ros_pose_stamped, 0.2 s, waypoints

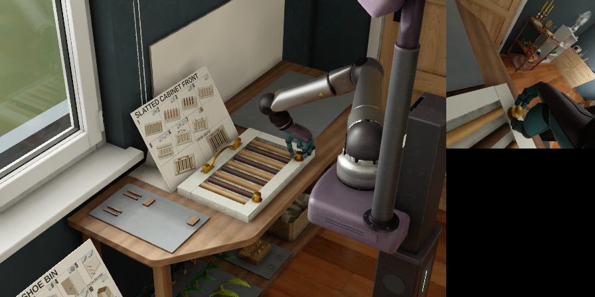R 421 -321 58, 0 0 -100, -81 -58 0, 27, tips 16 24 124, 25 66 126, 6 66 126, -10 43 56, -22 42 51. Base. Camera -480 1453 1382, 47 -69 -55, -83 -56 -1
pose: {position: {x: 0.4209, y: -0.3209, z: 0.0581}, orientation: {x: 0.890, y: -0.456, z: -0.002, w: 0.000}}
gripper: {position: 0.0268}
thumb: {thumb_x: 0.0165, thumb_y: 0.0243, thumb_z: 0.1242}
index: {index_x: 0.0246, index_y: 0.0660, index_z: 0.1257}
middle: {middle_x: 0.0064, middle_y: 0.0662, middle_z: 0.1256}
ring: {ring_x: -0.0101, ring_y: 0.0433, ring_z: 0.0558}
little: {little_x: -0.0218, little_y: 0.0418, little_z: 0.0513}
base: {forward: 0.0000, left: 0.0000, turn_left: 0.000}

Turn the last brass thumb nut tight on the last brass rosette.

pose: {position: {x: 0.4202, y: -0.3216, z: 0.0582}, orientation: {x: 0.984, y: -0.179, z: -0.002, w: 0.000}}
gripper: {position: 0.0279}
thumb: {thumb_x: 0.0160, thumb_y: 0.0245, thumb_z: 0.1242}
index: {index_x: 0.0242, index_y: 0.0674, index_z: 0.1257}
middle: {middle_x: 0.0064, middle_y: 0.0678, middle_z: 0.1256}
ring: {ring_x: -0.0102, ring_y: 0.0435, ring_z: 0.0572}
little: {little_x: -0.0212, little_y: 0.0410, little_z: 0.0515}
base: {forward: 0.0001, left: 0.0000, turn_left: 0.000}
